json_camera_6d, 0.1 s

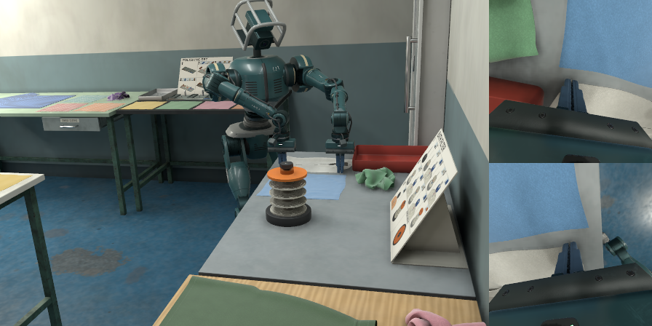R 160 18 2172, 6 95 31, -96 -2 27, 2. L 386 27 2098, 6 95 29, -96 -3 27, 2. Base. Camera 712, -6 -95 -31
{"right": {"position": [0.160, 0.018, 2.172], "rotation": [-0.261, 0.320, -0.911, -0.963, -0.023, 0.268], "gripper": 0.002}, "left": {"position": [0.386, 0.027, 2.098], "rotation": [-0.268, 0.299, -0.916, -0.962, -0.027, 0.273], "gripper": 0.002}, "base": [0.000, 0.000, 0.000]}

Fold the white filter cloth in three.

{"right": {"position": [0.162, 0.021, 2.173], "rotation": [-0.262, 0.318, -0.911, -0.963, -0.027, 0.267], "gripper": 0.003}, "left": {"position": [0.385, 0.031, 2.100], "rotation": [-0.269, 0.303, -0.914, -0.962, -0.030, 0.273], "gripper": 0.003}, "base": [0.000, 0.000, 0.000]}
